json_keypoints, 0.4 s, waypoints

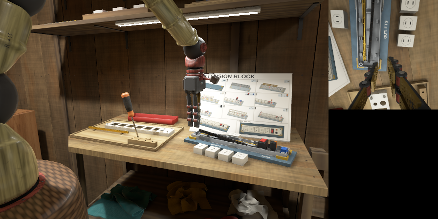R 675 -69 897, 3 0 -100, -99 -13 -3, 23. Base. Camera -48 -530 1130, 74 64 -21, 65 -76 -2
{"arm": {"points": [670.9, -69.4, 1016.9, 696.2, -66.2, 897.7, 654.0, -71.6, 896.2]}, "base": [0.0, 0.0, 0.000]}

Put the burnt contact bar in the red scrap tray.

{"arm": {"points": [716.8, -153.2, 996.9, 738.1, -141.0, 877.5, 695.6, -140.4, 877.6]}, "base": [0.0, -0.1, 0.000]}
